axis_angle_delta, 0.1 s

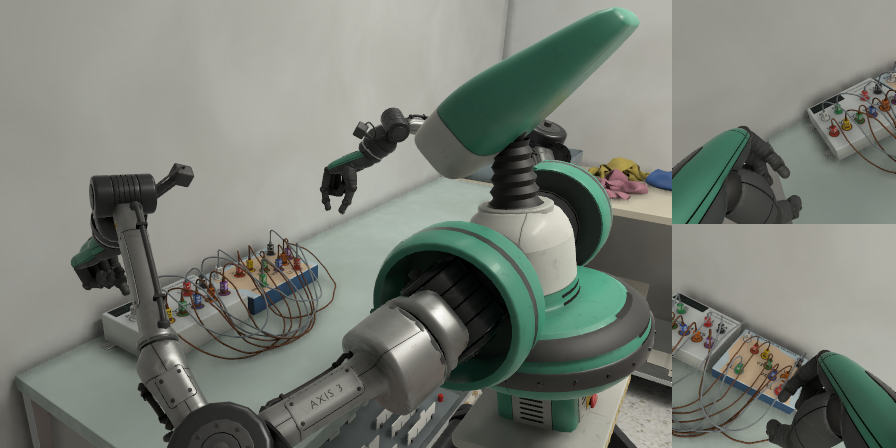R 519 -200 1039, 0 26 -97, 100 0 0, 11, tips 15 28 124, 15 65 125, 7 43 74, -10 40 66, -21 39 59. L 518 327 1040, 0 -26 -97, -100 0 0, 11, tips 16 -28 124, 15 -66 125, 6 -43 74, -10 -40 66, -21 -39 60. Base. Camera -154 761 1419, 54 -77 -34, -82 -58 2

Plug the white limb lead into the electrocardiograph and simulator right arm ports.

done
